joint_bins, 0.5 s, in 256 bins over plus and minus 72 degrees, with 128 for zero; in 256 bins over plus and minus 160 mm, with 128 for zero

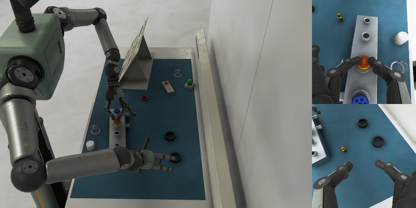R joints 52 70 -70 104 -43 15 139, 523 -237 1041, 24 67 -71, 94 -34 1, 46, tips 0 -32 144, 23 102 129, 0 31 146, -23 102 129. L joints 49 64 -92 128 -26 -11 137, 340 65 987, 11 -70 -70, -99 -15 0, 14, tips 0 17 145, 23 -91 138, 0 -15 147, -23 -91 138. Torso joints 907. Base. Camera 583 -1103 2095, -3 75 -66, 100 2 -1

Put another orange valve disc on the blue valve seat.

128 128 128 128 128 128 128 93 128 128 128 128 128 128 128 128 128 128 128 128 151 133 132 126 104 139 143 48 128 129 128 128 119 121 128 127 128 128 119 120 127 128 128 128
